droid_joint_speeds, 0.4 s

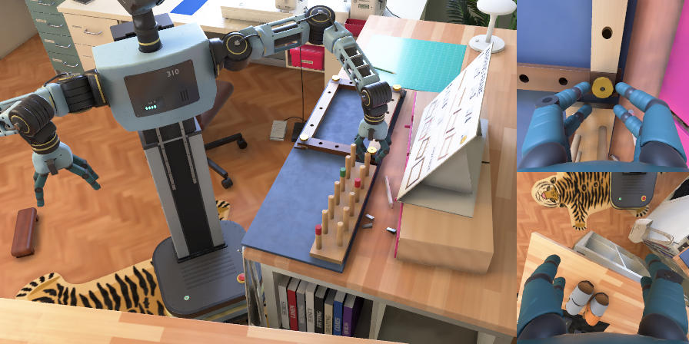R joints 115 69 -86 110 109 -112 -45, 401 -300 1218, 0 0 -100, 0 100 0, 112, tips 19 -66 131, 19 66 131, -19 66 131, -19 -66 131. L joints 53 98 -70 95 -87 73 49, 359 551 969, 0 0 -100, 63 78 0, 33, tips 19 25 131, 19 -25 131, -19 -24 131, -19 24 131. Torso joints 767. Base. Camera 1396 -96 2049, -70 19 -69, 34 94 -9

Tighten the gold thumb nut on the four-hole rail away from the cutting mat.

[0.00, 0.00, 0.00, 0.00, 0.00, 0.00, 0.00, 0.00, 0.000, 0.000, 0.000, 0.000, 0.000, 0.000, 0.000, 0.000, 0.000, 0.000, 0.000, 0.000, -0.09, -0.02, 0.08, -0.16, 0.05, 0.00, 2.08, 0.70, 0.000, 0.000, 0.000, 0.000, 0.000, 0.000, 0.000, 0.000, 0.000, 0.000, 0.000, 0.000, 0.000, 0.000, 0.000, 0.000]
